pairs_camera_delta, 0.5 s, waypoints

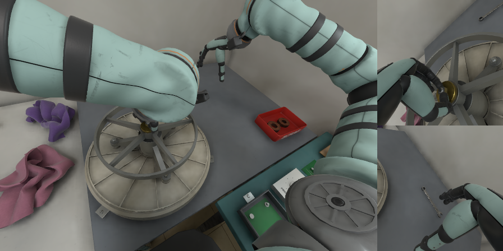R 68 -172 460, -10 65 75, -62 -63 46, 81, tips 13 -11 103, 20 89 104, 6 89 105. L -102 -1 362, -11 65 75, 67 61 -42, 3, tips 15 -26 90, 15 -48 91, 6 -36 61. Base. Head -30 38. Camera 434, 11 -65 -75

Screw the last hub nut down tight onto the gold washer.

R: position x=+0 y=+0 z=+0 thumb thumb_x=+0 thumb_y=+0 thumb_z=+0 index index_x=+0 index_y=+0 index_z=+0 middle middle_x=+0 middle_y=+0 middle_z=+0 | L: position x=+1 y=-1 z=+2 rotation rx=-5.9 ry=+33.2 rz=+37.6 grip=-3 thumb thumb_x=+1 thumb_y=-9 thumb_z=-4 index index_x=+2 index_y=+9 index_z=-5 middle middle_x=+0 middle_y=+0 middle_z=-4 | base forward=+0 left=+0 turn_left=+0.0 | head pan=-0.1 tilt=+0.0
